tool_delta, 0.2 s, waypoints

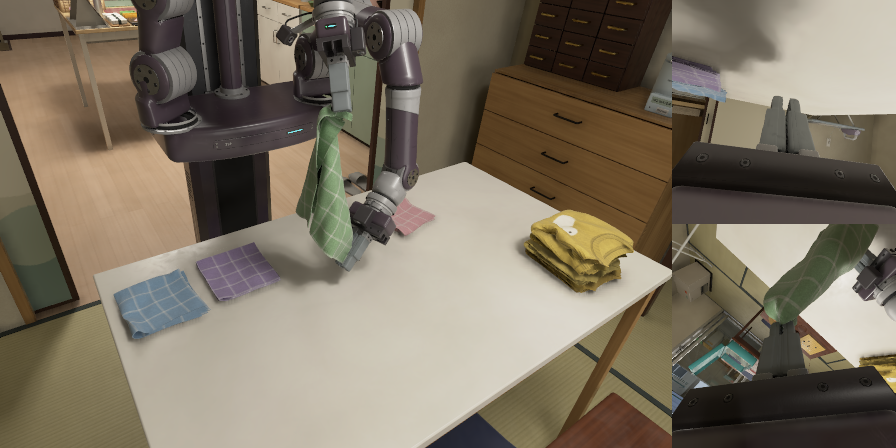R 19 249 719, 12 83 -54, 18 52 84, 2. L 41 579 727, -50 61 -61, 77 0 -63, 6. Base. Camera 1420, 2 56 83, 100 -4 0

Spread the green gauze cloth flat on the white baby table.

R503499502500500501498 L502504489501502500498 B500500500
